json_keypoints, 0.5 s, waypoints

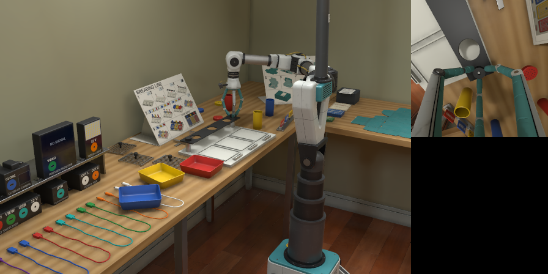R 554 -272 939, 0 0 -100, 58 -82 0, 29, tips 0 -21 199, 18 10 200, -19 11 199. Base. Camera -685 2014 1794, 49 -80 -35, -85 -53 0
{"arm": {"points": [554.1, -271.7, 1058.7, 539.4, -251.6, 938.7, 567.8, -291.6, 938.6], "thumb": [0.0, -20.9, 199.4], "index": [17.8, 10.5, 199.7], "middle": [-18.5, 10.6, 199.0]}, "base": [0.0, 0.0, 0.000]}

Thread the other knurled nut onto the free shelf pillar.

{"arm": {"points": [554.4, -272.3, 1058.9, 546.6, -258.9, 939.0, 560.8, -284.9, 938.8], "thumb": [0.0, 6.8, 189.2], "index": [-16.9, -9.3, 183.2], "middle": [14.7, -8.2, 183.9]}, "base": [0.0, -0.1, 0.000]}
